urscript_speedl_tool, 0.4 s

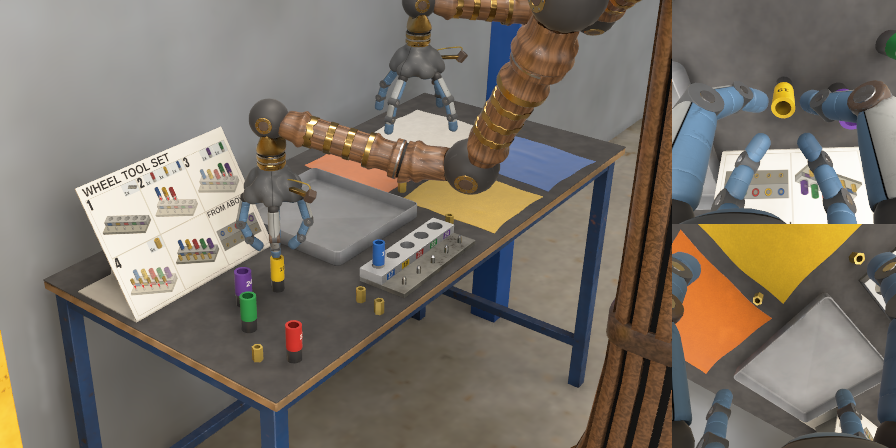R 193 928 2306, 0 100 0, -63 0 -78, 195, tips 0 -110 179, 109 0 179, 0 109 179, -109 0 179. L -132 1047 1877, 2 100 0, 5 0 -100, 52, tips 0 36 179, 35 0 179, 0 -35 179, -35 0 179. Base. Camera 1166, 0 47 88, 100 0 0

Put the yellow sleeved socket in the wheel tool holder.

speedl(in_tool([0.001, 0.000, -0.001, 0.00, 0.00, 0.00]), a=5) # right
rq_move(0) # right
set_thumb([0.000, 0.000, 0.000]) # right
set_index([0.000, 0.000, 0.000]) # right
set_middle([0.000, 0.000, 0.000]) # right
set_ring([0.000, 0.000, 0.000]) # right
speedl(in_tool([-0.001, 0.001, 0.022, 0.00, 0.00, 0.00]), a=5) # left
rq_move(188) # left
set_thumb([0.000, 0.000, 0.000]) # left
set_index([0.000, 0.000, 0.000]) # left
set_middle([0.000, 0.000, 0.000]) # left
set_ring([0.000, 0.000, 0.000]) # left
set_base([0.000, 0.000, 0.000])
